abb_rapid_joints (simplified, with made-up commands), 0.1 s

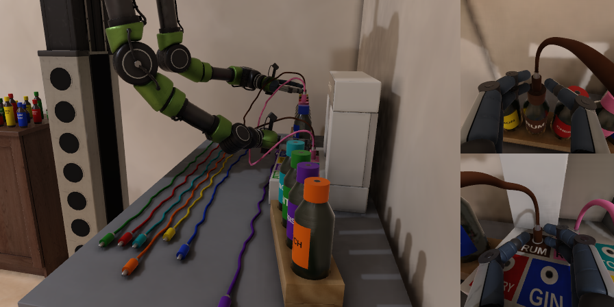R joints -28 3 54 136 -31 -52, 571 39 100, 98 16 -14, 18 -98 8, 22, tips 0 -20 146, 12 19 147, -12 19 147. L joints 43 -2 84 81 -79 -2, 569 410 226, 98 5 -17, 4 -100 -7, 22, tips 0 20 145, 12 -19 146, -12 -19 146. Torso joints 765. Base. Camera 483 -1061 396, -13 95 -29, 99 13 0
T_ROB_R: MoveAbsJ [-28.4,2.7,54.5,135.5,-31.2,-51.8], v10, fine, tool0;
T_ROB_R: g_MoveTo 21.9;
T_ROB_R: Set_thumb [0.0,-20.3,145.5];
T_ROB_R: Set_index [11.5,18.8,146.6];
T_ROB_R: Set_middle [-11.5,18.6,146.5];
T_ROB_L: MoveAbsJ [43.0,-1.6,84.2,80.9,-79.5,-2.5], v10, fine, tool0;
T_ROB_L: g_MoveTo 22.1;
T_ROB_L: Set_thumb [0.0,20.3,145.3];
T_ROB_L: Set_index [11.5,-18.9,146.2];
T_ROB_L: Set_middle [-11.5,-18.9,146.3];
Set_torso [764.8];
Set_base [0.0,0.0,0.0];

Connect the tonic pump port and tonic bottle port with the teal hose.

T_ROB_R: MoveAbsJ [-28.9,-3.5,65.5,123.6,-27.1,-37.5], v500, fine, tool0;
T_ROB_R: g_MoveTo 22.5;
T_ROB_R: Set_thumb [0.0,-20.5,145.3];
T_ROB_R: Set_index [11.5,19.0,146.5];
T_ROB_R: Set_middle [-11.5,19.5,146.6];
T_ROB_L: MoveAbsJ [45.0,-5.1,90.9,77.7,-81.2,2.7], v300, fine, tool0;
T_ROB_L: g_MoveTo 22.7;
T_ROB_L: Set_thumb [0.0,20.3,145.0];
T_ROB_L: Set_index [11.5,-20.0,146.2];
T_ROB_L: Set_middle [-11.5,-19.8,146.3];
Set_base [-0.1,0.0,0.0];
